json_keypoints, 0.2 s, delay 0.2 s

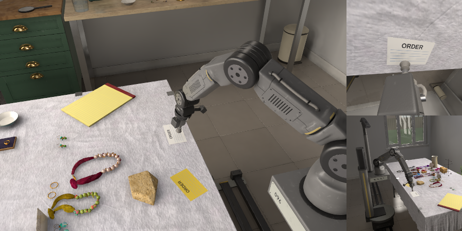R 368 -504 31, 12 -20 -97, 39 -89 23, 40. Base. Camera 601 400 843, -18 -77 -62, -97 25 -2
{"arm": {"points": [352.9, -479.7, 147.5, 356.0, -476.8, 23.9, 379.3, -530.3, 37.8]}, "base": [0.0, 0.0, 0.000]}

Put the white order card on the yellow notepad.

{"arm": {"points": [360.0, -493.2, 117.9, 356.2, -479.6, -5.0, 380.2, -534.0, 2.9]}}
